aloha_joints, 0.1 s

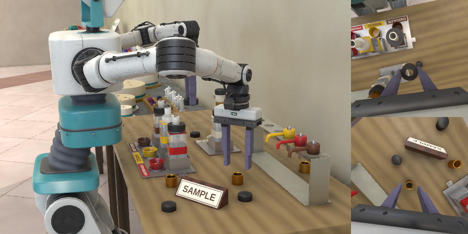R joints 113 58 -123 108 -83 74 1, 437 -305 885, 0 0 -100, -70 71 0, 56. L joints 97 37 -85 109 98 -96 70, 419 134 980, 1 0 -100, 4 100 0, 54. Torso joints 342. Base. Camera -25 -1520 1364, 22 94 -25, 97 -23 -3
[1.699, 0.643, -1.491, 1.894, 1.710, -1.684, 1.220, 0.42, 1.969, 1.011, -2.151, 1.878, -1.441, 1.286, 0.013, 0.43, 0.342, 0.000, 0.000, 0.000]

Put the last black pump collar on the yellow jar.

[1.768, 0.529, -1.482, 1.943, 1.798, -1.682, 1.649, 0.34, 1.971, 1.012, -2.150, 1.880, -1.439, 1.288, 0.012, 0.43, 0.341, 0.000, 0.000, 0.000]
